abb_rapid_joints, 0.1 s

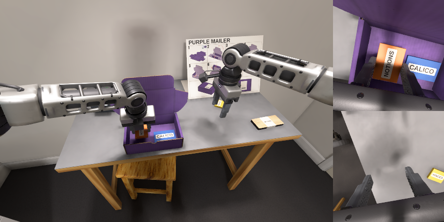R joints 76 45 -80 79 81 -88 -58, 519 -281 903, -1 1 -100, 100 1 -1, 65. L joints 82 14 -102 80 73 -70 72, 506 29 845, 20 0 -98, 1 -100 0, 48. Torso joints 420. Base. Camera 122 -13 1298, 72 -11 -69, -15 -99 0
T_ROB_R: MoveAbsJ [76.1,45.4,-79.8,78.7,80.8,-88.5,-57.8], vmax, fine, tool0;
T_ROB_R: g_MoveTo 65.2;
T_ROB_L: MoveAbsJ [81.9,14.4,-102.5,80.4,72.9,-70.4,71.6], vmax, fine, tool0;
T_ROB_L: g_MoveTo 48.4;
Set_torso [420.0];
Set_base [0.0,0.0,0.0];

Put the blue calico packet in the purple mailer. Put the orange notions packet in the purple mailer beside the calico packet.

T_ROB_R: MoveAbsJ [76.1,45.3,-79.8,78.8,80.6,-88.4,-57.5], vmax, fine, tool0;
T_ROB_L: MoveAbsJ [77.6,13.3,-103.8,77.0,69.6,-66.8,71.3], vmax, fine, tool0;
T_ROB_L: g_MoveTo 38.5;
Set_base [-0.2,0.0,0.0];
